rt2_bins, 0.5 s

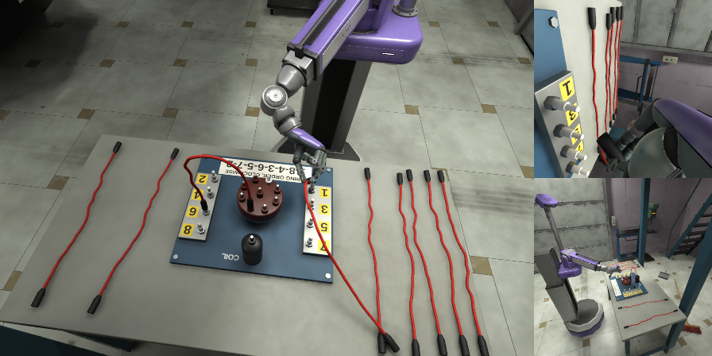R 620 -114 135, 83 4 -55, -2 100 4, 8, tips 16 34 122, 19 59 122, 6 54 123, -8 29 64, -17 31 56. Base. Camera 1114 -183 823, -57 -5 -82, -12 99 2

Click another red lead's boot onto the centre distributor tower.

0 141 62 148 124 54 89 255 128 128 128 128 128 128 128 128 128 128 128 128 128 128 128 128 128 128
